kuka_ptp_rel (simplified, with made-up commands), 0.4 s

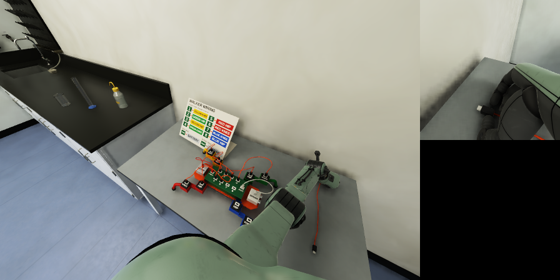R joints 75 52 31 -30 -47 90, 249 -832 -1, 33 -37 -87, -78 -63 -3, 11, tips 22 35 129, 24 78 130, 8 53 89, -14 48 80. Torso joints 571. Base. Head -24 44. Camera 105 -34 755, 66 -29 -69, -40 -92 0

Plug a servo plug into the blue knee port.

PTP_REL {A1 0.00, A2 0.60, A3 -1.61, A4 -0.47, A5 0.85, A6 0.70}
GRIP(8.2)
SET_thumb({thumb_x 0.0, thumb_y 3.7, thumb_z -0.1})
SET_index({index_x 0.2, index_y -2.9, index_z 0.6})
